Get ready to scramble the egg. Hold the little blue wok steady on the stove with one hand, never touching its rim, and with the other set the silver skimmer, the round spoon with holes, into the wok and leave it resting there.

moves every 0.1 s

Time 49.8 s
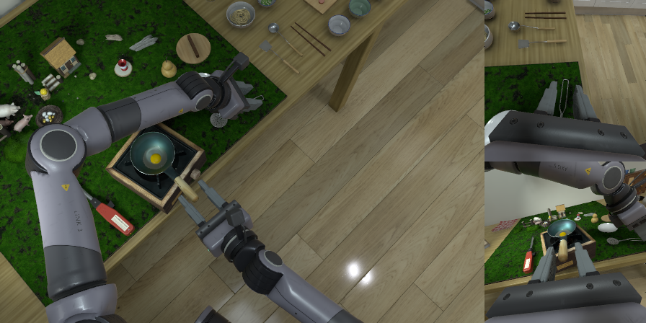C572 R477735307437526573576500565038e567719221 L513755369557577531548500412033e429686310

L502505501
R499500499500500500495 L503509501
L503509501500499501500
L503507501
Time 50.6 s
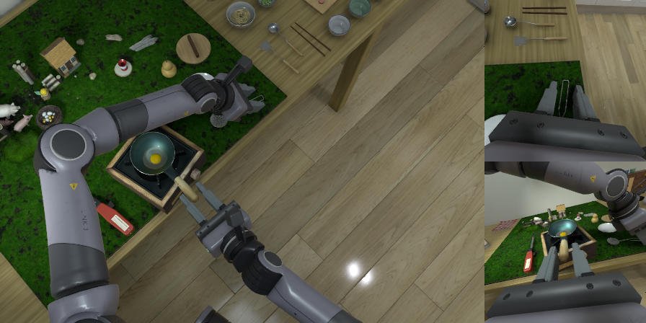C572 R477735307437526573576500565029e567720220 L515759369556577531549500413033e432687311

hold
R500500500500500500495
L500500500500500500495
R500500500500500500495
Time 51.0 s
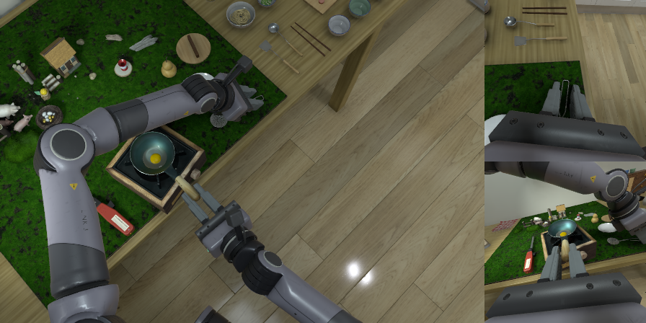C572 R477735307437526573576500565019e567720220 L515759369556577531549500413023e432687311

L500500500500500500495
R500500500500500500495
L500500500500500500495
hold
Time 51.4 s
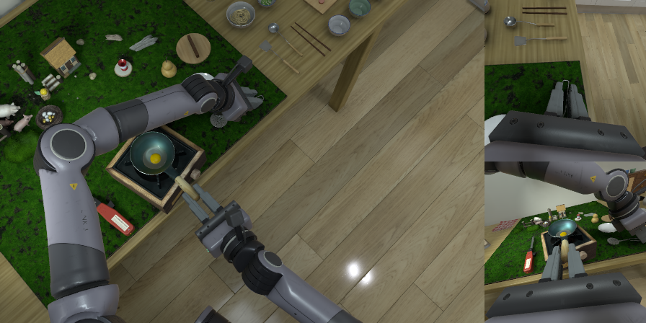C572 R477735307437526573576500565016e567720220 L515759369556577531549500413014e432687311

L500500500500500500496
hold
L500500500500500500496
L500500500500500500505
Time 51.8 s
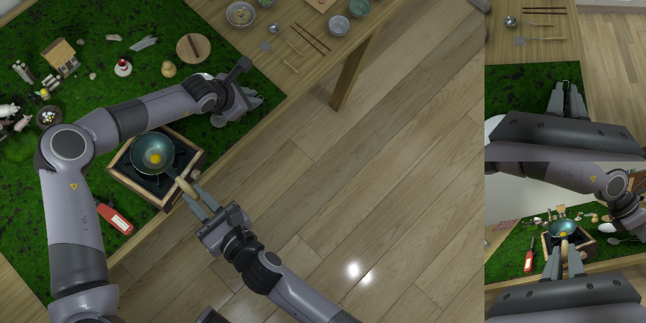C572 R477735307437526573576500565016e567720220 L515759369556577531549500413014e432687311

hold
hold
hold
hold
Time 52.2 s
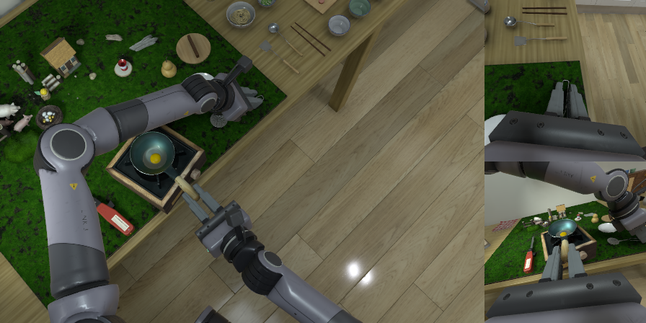C572 R477735307437526573576500565016e567720220 L515759369556577531549500413013e432687311

hold
hold
hold
hold
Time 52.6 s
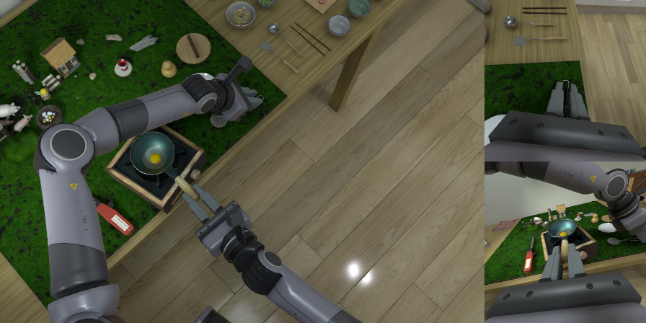C572 R477735307437526573576500565016e567720220 L515759369556577531549500413013e432687311

hold
hold
hold
hold
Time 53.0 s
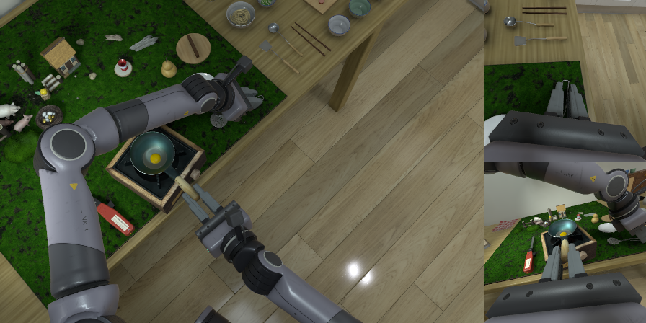C572 R477735307437526573576500565016e567720220 L515759369556577531549500413013e432687311

hold
hold
hold
hold
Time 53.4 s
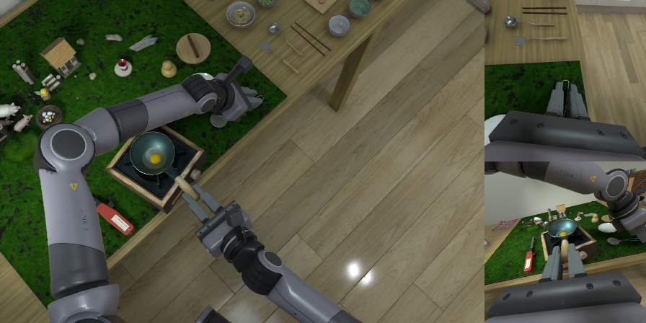C572 R477735307437526573576500565016e567720220 L515759369556577531549500413013e432687311

hold
hold
hold
hold
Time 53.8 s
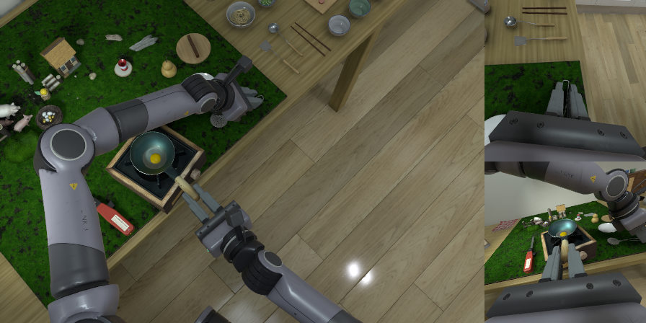C572 R477735307437526573576500565016e567720221 L515759369556577531549500413013e432687311

hold
hold
hold
hold
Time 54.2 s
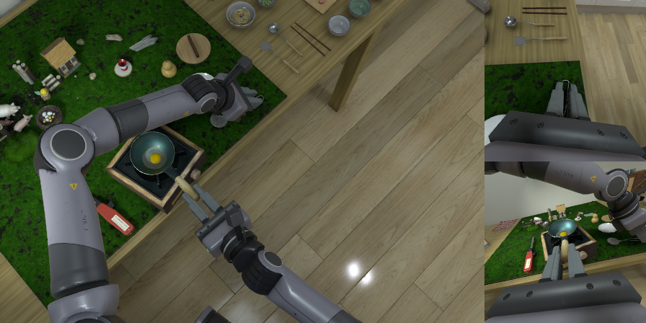C572 R477735307437526573576500566016e567720221 L515759369556577531549500413013e432687311

hold
hold
hold
hold
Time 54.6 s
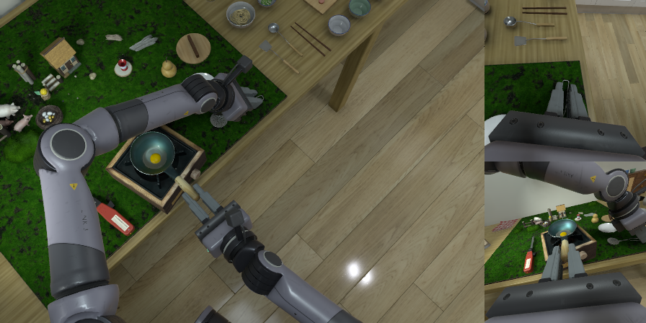C572 R477735307437526573576500566016e567720221 L515759369556577531549500413013e432687311

hold
hold
hold
hold
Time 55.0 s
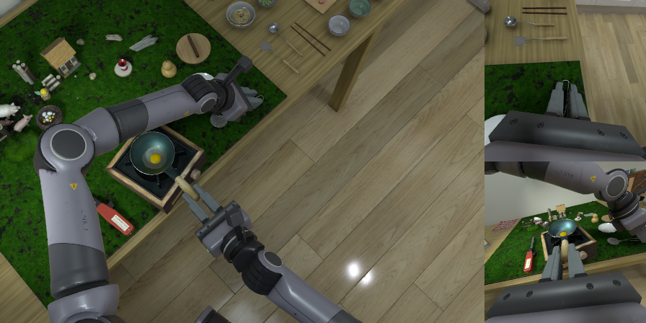C572 R477735307437526573576500566016e567720221 L515759369556577531549500413013e432687311

hold
hold
hold
hold
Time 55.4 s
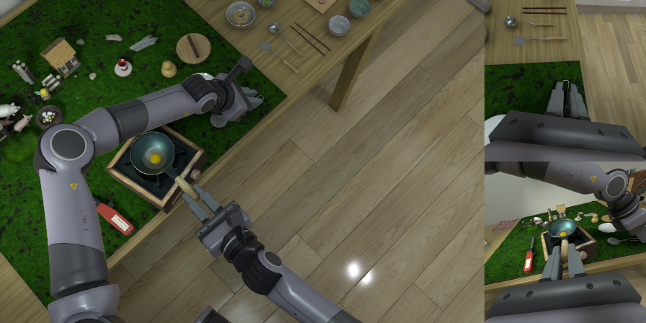C572 R477735307437526573576500566016e567720221 L515759369556577531549500413013e432687311

hold
hold
hold
hold
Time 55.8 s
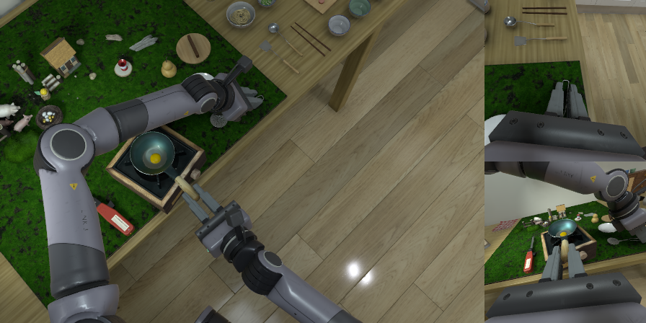C572 R477735307437526573576500566016e567720221 L515759369556577531549500413013e432687311

hold
hold
hold
hold
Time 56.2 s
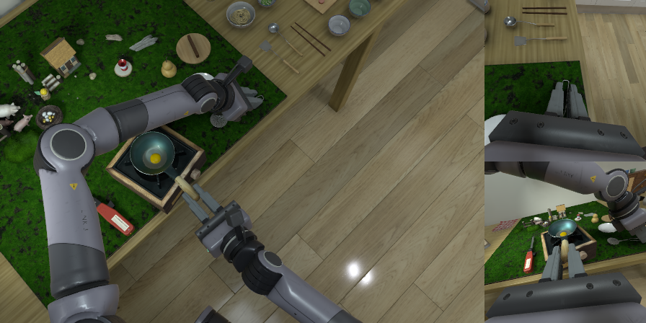C572 R477735307437526573576500566016e567720221 L515759369556577531549500413013e432687311

hold
hold
hold
hold
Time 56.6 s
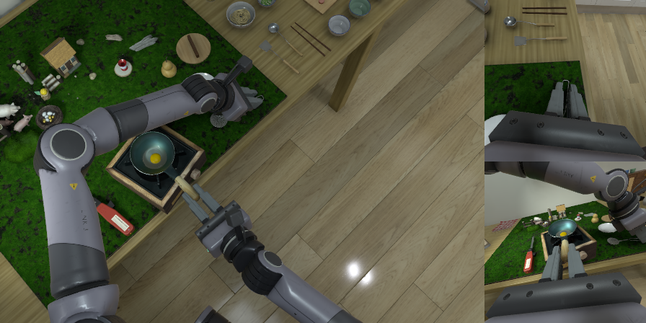C572 R477735307437526573576500566016e567720221 L515759369556577531549500413013e432687311

hold
L499492499
L497482498
L496471498
